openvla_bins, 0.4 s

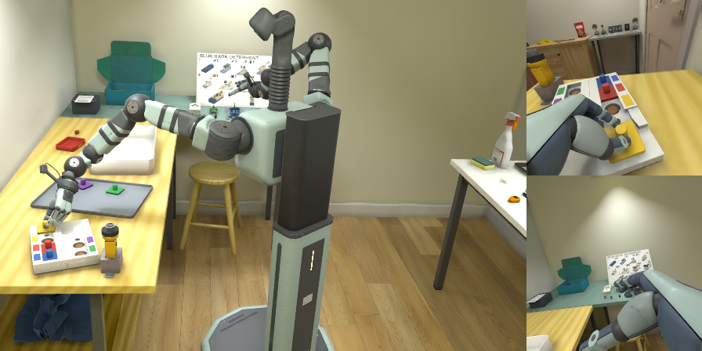R -119 -355 2222, -88 20 43, 26 -56 79, 81, tips 13 -10 103, 18 89 104, 3 90 105, -11 90 102. L -670 147 1669, -60 80 2, -52 -41 75, 4, tips 12 -27 104, 13 -51 105, 5 -37 53, -8 -35 48. Base. Camera 911, 7 -91 -41

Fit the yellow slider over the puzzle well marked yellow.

128 128 128 128 128 128 255 128 128 128 128 128 128 128 128 128 128 128 128 145 143 95 128 128 128 0 128 128 128 128 128 128 128 128 128 128 128 128 128 128 128
